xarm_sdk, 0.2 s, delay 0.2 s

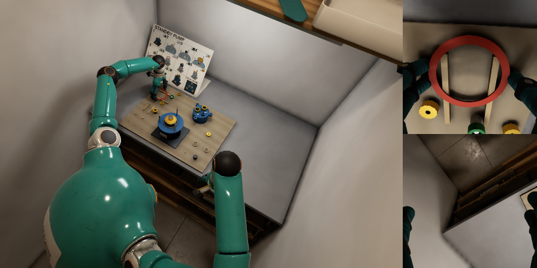R 325 -180 358, 0 0 -100, 0 100 0, 126, tips 0 -75 146, 12 74 147, -12 74 147. L 478 613 28, 0 -1 -100, 87 50 -1, 89, tips 0 53 145, 12 -53 146, -12 -53 147. Base. Camera 72 -377 1145, 36 45 -82, 87 -49 11
right.set_servo_cartesian([325.0, -180.4, 358.2, 180.0, 0.0, -180.0])
right.set_gripper_position(850)
right.move_thumb(0.0, -74.9, 145.6)
right.move_index(11.5, 73.6, 146.7)
right.move_middle(-11.5, 73.6, 146.7)
left.set_servo_cartesian([478.3, 613.0, 28.3, -179.5, 0.3, 119.7])
left.set_gripper_position(599)
left.move_thumb(0.0, 52.9, 145.5)
left.move_index(11.5, -52.8, 146.5)
left.move_middle(-11.5, -53.3, 146.7)
base.move(0.0, 0.0, 0.0)

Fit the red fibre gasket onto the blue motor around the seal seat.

right.set_servo_cartesian([325.1, -180.3, 358.4, 180.0, 0.0, -180.0])
left.set_servo_cartesian([478.4, 614.0, 49.7, -179.6, 0.3, 119.6])
left.set_gripper_position(496)
left.move_thumb(0.0, 48.0, 145.5)
left.move_index(11.5, -49.0, 146.7)
left.move_middle(-11.5, -48.8, 146.8)
base.move(0.0, 0.1, 0.0)
